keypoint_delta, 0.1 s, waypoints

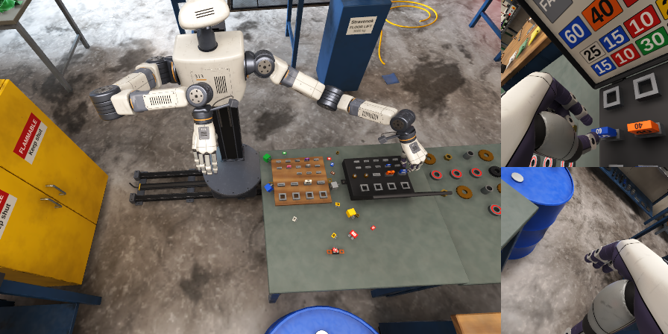R -159 799 509, 0 100 0, 5 0 -100, 96, tips 15 -12 123, 21 106 124, 4 106 125, -13 107 122, -28 104 102. L 625 1030 583, 20 98 -3, -41 11 90, 3, tips 15 -33 125, 16 -58 126, 7 -43 74, -10 -40 66, -21 -39 59. Base. Camera 2019, -3 86 50, 100 4 0

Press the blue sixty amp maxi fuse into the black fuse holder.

R500499501 L505496499488502495493503508t501495499i500503498m500500499r500500499l500500499 B500501500
